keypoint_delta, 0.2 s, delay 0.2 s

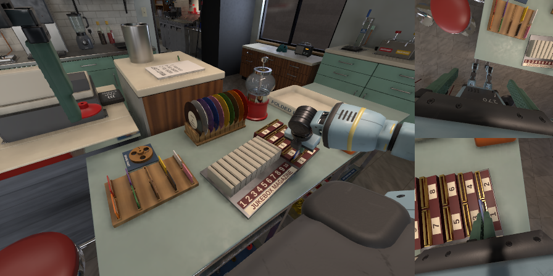R 384 486 542, 37 88 31, 65 -1 -76, 3. L -192 88 130, 0 100 0, 85 0 53, 110. Base. Head -32 38. Camera 554, 0 62 79, 100 0 0

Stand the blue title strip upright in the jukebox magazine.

R504513502504501495498501502 L500500500
